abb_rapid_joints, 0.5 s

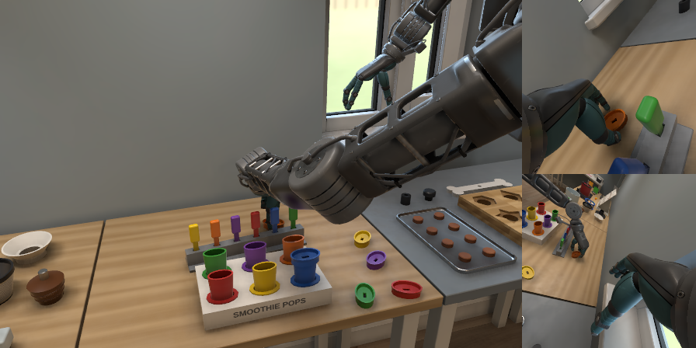R joints 2 138 -39 139 36 4 70, 354 -379 293, 0 0 -100, 91 42 0, 96, tips 15 -12 123, 21 106 124, 4 106 125, -13 107 122. L joints 48 1 -70 51 72 -46 -44, 539 -110 27, 1 0 -100, -19 98 0, 32, tips 15 -14 125, 15 -78 125, 7 -43 74, -10 -40 66. Torso joints 523. Base. Camera 150 740 568, 41 -82 -40, -90 -43 -4
T_ROB_R: MoveAbsJ [2.4,138.4,-38.6,138.5,36.5,3.7,69.9], vmax, fine, tool0;
T_ROB_R: g_MoveTo 96.0;
T_ROB_R: Set_thumb [15.0,-12.0,123.1];
T_ROB_R: Set_index [21.1,105.6,124.2];
T_ROB_R: Set_middle [4.0,106.3,125.3];
T_ROB_R: Set_ring [-12.5,106.7,121.6];
T_ROB_L: MoveAbsJ [47.9,1.4,-70.2,50.9,71.7,-46.0,-44.4], vmax, fine, tool0;
T_ROB_L: g_MoveTo 31.8;
T_ROB_L: Set_thumb [15.0,-14.1,124.6];
T_ROB_L: Set_index [14.9,-78.4,125.5];
T_ROB_L: Set_middle [6.5,-43.3,74.5];
T_ROB_L: Set_ring [-9.9,-40.2,65.7];
Set_torso [523.3];
Set_base [0.0,0.0,0.0];

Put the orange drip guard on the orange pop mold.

T_ROB_L: MoveAbsJ [47.5,0.3,-69.8,48.5,72.3,-45.4,-46.4], vmax, fine, tool0;
T_ROB_L: g_MoveTo 20.8;
T_ROB_L: Set_thumb [15.0,-21.4,124.6];
T_ROB_L: Set_index [14.9,-69.1,125.5];
T_ROB_L: Set_middle [6.5,-43.4,74.6];
T_ROB_L: Set_ring [-9.9,-40.2,65.8];
Set_base [-0.1,-0.1,0.0];
